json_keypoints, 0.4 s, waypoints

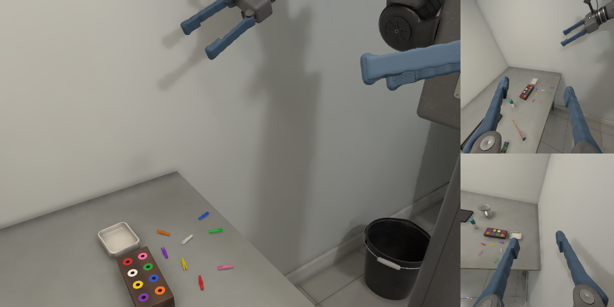R 429 -496 385, 85 -18 -49, 1 -94 35, 84. L 438 -50 419, 40 -85 -36, -90 -28 -33, 124. Camera 876 202 566, -52 -69 -49, -80 60 0
{"right": {"points": [326.7, -474.0, 444.1, 428.5, -447.1, 366.4, 429.1, -544.4, 403.1]}, "left": {"points": [390.8, 51.2, 462.4, 373.4, -70.7, 395.7, 503.2, -29.9, 443.0]}}

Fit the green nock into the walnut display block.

{"right": {"points": [349.8, -461.9, 412.6, 441.1, -443.1, 333.3, 456.5, -482.6, 356.3]}, "left": {"points": [402.8, 110.8, 462.5, 385.2, -11.0, 395.8, 515.1, 29.5, 443.1]}}
